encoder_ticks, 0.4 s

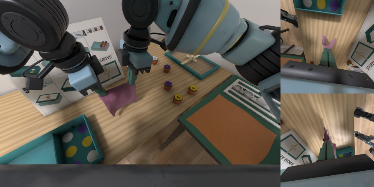R joints 126 12 -76 92 100 -95 -36, 468 32 167, -8 17 -98, -88 -47 -1, 3. L joints 132 43 -80 125 101 -89 22, 418 125 169, 9 -16 -98, 88 48 0, 2. Torso joints 319. Base. Head 0 53. Camera 215 0 431, 60 0 -80, 0 -100 0
3479,2184,1178,3097,3182,965,1639,3,3549,2532,1135,3470,3192,1030,2303,2,319,0,0,2048,2048,2653

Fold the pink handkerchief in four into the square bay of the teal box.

3518,2169,1211,3062,3216,918,1630,4,3589,2519,1172,3436,3251,985,2296,3,319,0,0,2048,2048,2653
